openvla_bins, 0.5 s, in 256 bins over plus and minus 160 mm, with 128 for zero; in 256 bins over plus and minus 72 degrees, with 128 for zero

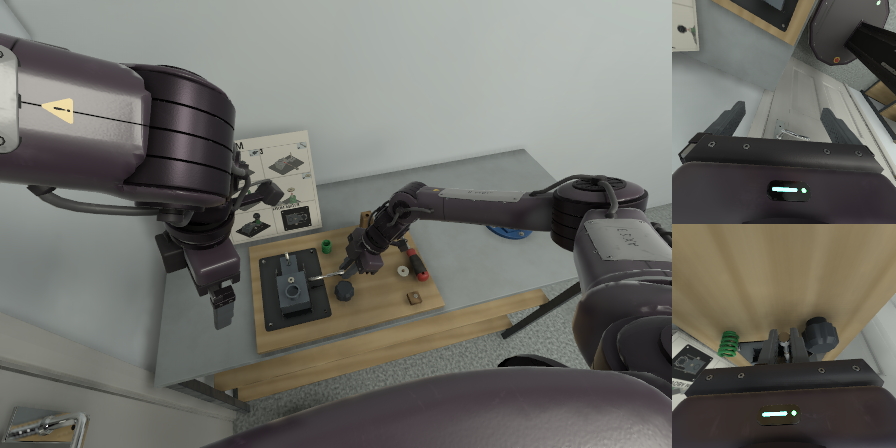R 26 126 782, -48 62 62, 24 77 -59, 17. L -183 86 409, -27 67 70, 56 70 -45, 110. Base. Head -17 52. Camera 750, 0 -61 -79

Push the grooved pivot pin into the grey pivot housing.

118 130 127 128 128 128 0 128 128 128 128 128 128 255 128 128 128 128 128
